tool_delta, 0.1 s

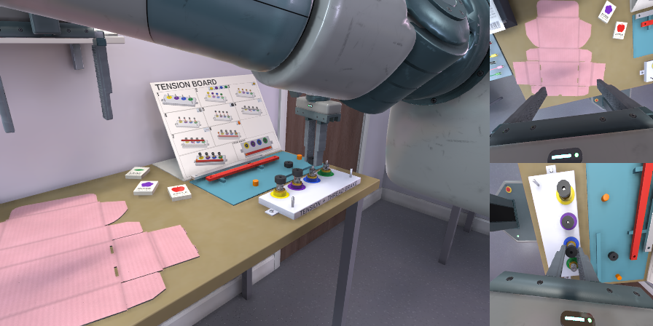R 191 302 838, 0 100 0, -47 0 88, 28. L -293 109 501, 0 100 0, 80 0 60, 128. Base. Camera 380, 0 35 94, 100 0 0

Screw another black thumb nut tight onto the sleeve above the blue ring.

R500499508500500499472 L500500500500500500500 B500500500
